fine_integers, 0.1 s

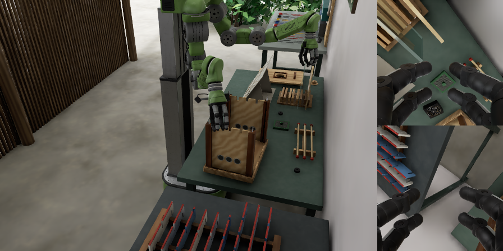R 331 -666 352, 27 -51 -82, -39 72 -57, 46, tips 18 -31 147, 18 31 147, -18 31 147, -18 -31 147. L 643 173 329, 8 -13 -99, 72 -68 14, 20, tips 18 18 146, 18 -18 146, -18 -18 146, -18 18 146. Base. Camera 606 -1772 1085, -30 79 -54, 94 33 -4
33054,-66615,35247,-6966,27827,-8749,4624,1814,-3116,14665,1842,3108,14668,-1842,3079,14676,-1842,-3083,14679,64344,17323,32892,27511,11842,310,1951,1846,1793,14641,1842,-1758,14629,-1842,-1756,14624,-1842,1787,14629,0,0,0

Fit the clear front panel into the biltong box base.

33025,-66605,35274,-6956,27819,-8767,4613,1814,-3139,14669,1842,3096,14707,-1842,3111,14682,-1842,-3107,14696,63864,22938,32332,25501,15051,-1105,2025,1846,1839,14667,1842,-1808,14643,-1842,-1762,14634,-1842,1837,14642,5,-6,3
